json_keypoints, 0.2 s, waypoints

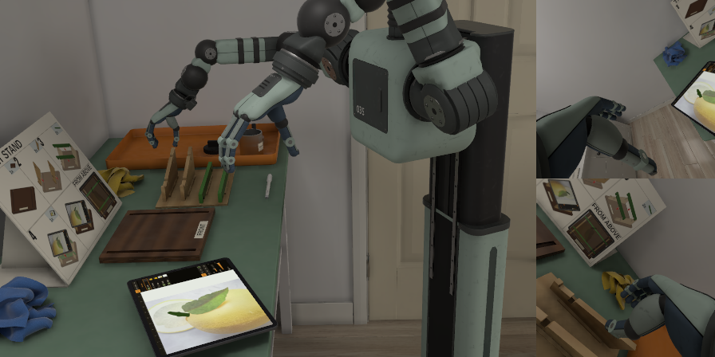R 450 -571 134, 1 0 -100, 93 -36 0, 41, tips 13 13 104, 18 67 105, 3 67 105, -10 67 102. L 467 310 380, 0 0 -100, -100 0 0, 81, tips 13 10 103, 18 -89 104, 3 -89 105, -11 -90 102. Base. Camera 734 1133 688, -30 -88 -37, -94 34 -6
{"right": {"points": [449.7, -571.2, 254.0, 421.7, -559.5, 133.9, 479.0, -581.7, 134.1], "thumb": [12.8, 12.6, 104.3], "index": [17.6, 66.6, 105.1], "middle": [3.4, 66.8, 104.8], "ring": [-10.4, 67.1, 102.3]}, "left": {"points": [467.1, 310.3, 499.7, 416.6, 310.3, 379.8, 517.2, 310.3, 379.6], "thumb": [12.6, 10.3, 103.3], "index": [17.7, -89.0, 104.3], "middle": [3.4, -89.5, 105.3], "ring": [-10.5, -90.1, 102.1]}, "base": [0.0, 0.0, 0.000]}

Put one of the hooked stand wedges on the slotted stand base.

{"right": {"points": [446.0, -590.6, 228.3, 418.5, -578.8, 108.1, 475.9, -601.6, 108.6], "thumb": [12.5, 12.0, 104.1], "index": [17.6, 66.8, 105.5], "middle": [3.4, 67.2, 104.8], "ring": [-10.4, 67.4, 102.3]}, "left": {"points": [467.2, 310.7, 499.6, 416.7, 310.6, 379.7, 517.3, 310.5, 379.6]}, "base": [-0.1, 0.2, 0.000]}
